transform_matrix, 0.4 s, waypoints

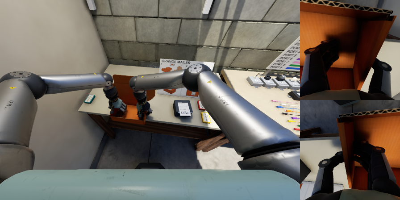R 514 33 835, -2 -11 -99, 14 98 -11, 9, tips 0 -12 143, 23 15 145, 0 15 145, -23 15 145. L 549 245 821, 0 2 -100, 12 99 2, 59, tips 0 40 145, 23 -39 146, 0 -37 146, -23 -38 146. Base. Head 0 52. Camera 128 0 1494, 62 0 -79, 0 -100 0
right matrix: -0.990 0.139 -0.017 0.514 0.140 0.984 -0.109 0.033 0.002 -0.110 -0.994 0.835; gripper: 0.009; thumb: 0.000 -0.012 0.143; index: 0.023 0.015 0.145; middle: 0.000 0.015 0.145; ring: -0.023 0.015 0.145
left matrix: -0.993 0.117 -0.002 0.549 0.117 0.993 0.017 0.245 0.004 0.016 -1.000 0.821; gripper: 0.059; thumb: 0.000 0.040 0.145; index: 0.023 -0.039 0.146; middle: 0.000 -0.037 0.146; ring: -0.023 -0.038 0.146
base: 0.000 0.000 0.000
head: 0.000 0.902

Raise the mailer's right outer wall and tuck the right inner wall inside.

right matrix: -0.990 0.138 -0.017 0.515 0.139 0.985 -0.105 0.033 0.002 -0.107 -0.994 0.838; gripper: 0.000; thumb: 0.000 0.007 0.134; index: 0.023 0.007 0.143; middle: 0.000 0.008 0.143; ring: -0.023 0.006 0.142
left matrix: -0.993 0.116 0.000 0.548 0.116 0.992 0.048 0.249 0.005 0.048 -0.999 0.808; gripper: 0.060; thumb: 0.000 0.040 0.144; index: 0.023 -0.032 0.147; middle: 0.000 -0.039 0.148; ring: -0.023 -0.045 0.148
